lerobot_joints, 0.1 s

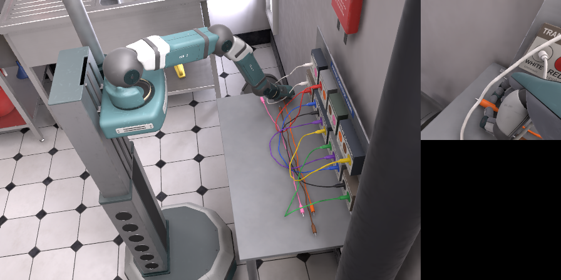R joints -30 97 62 -21 34, 595 348 -1, -2 37 -93, 100 7 0, 1, tips 18 34 106, 19 58 107, 6 44 65. Torso joints 900. Camera 326 -975 1359, -4 64 -76, 99 -9 -13
{"j1.pos": -30.2, "j2.pos": 97.3, "j3.pos": 61.6, "j4.pos": -21.1, "j5.pos": 33.9, "grip.pos": 1, "thumb_x.pos": 18.0, "thumb_y.pos": 34.4, "thumb_z.pos": 105.6, "index_x.pos": 18.6, "index_y.pos": 57.6, "index_z.pos": 107.4, "middle_x.pos": 6.2, "middle_y.pos": 43.9, "middle_z.pos": 65.5, "t1.pos": 900.1}

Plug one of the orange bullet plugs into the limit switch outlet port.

{"j1.pos": -29.2, "j2.pos": 90.4, "j3.pos": 72.4, "j4.pos": -24.7, "j5.pos": 35.6, "grip.pos": 0, "thumb_x.pos": 18.0, "thumb_y.pos": 36.3, "thumb_z.pos": 104.7, "index_x.pos": 18.5, "index_y.pos": 54.7, "index_z.pos": 106.4, "middle_x.pos": 6.2, "middle_y.pos": 44.9, "middle_z.pos": 63.9, "t1.pos": 900.2}
